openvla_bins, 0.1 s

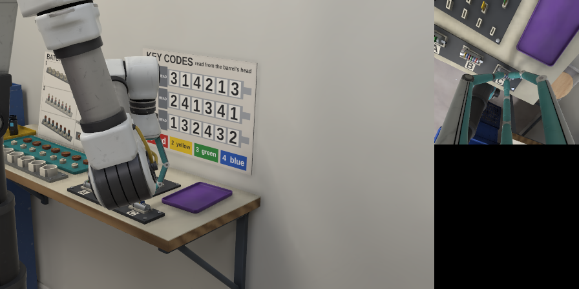R -176 119 1256, -3 96 29, 77 21 -61, 11, tips 0 -13 199, 10 6 199, -10 6 199. Camera 524, 3 -96 -28

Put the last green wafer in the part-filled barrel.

130 125 138 128 128 128 22 128 128 128 128 128 128 128 128 128
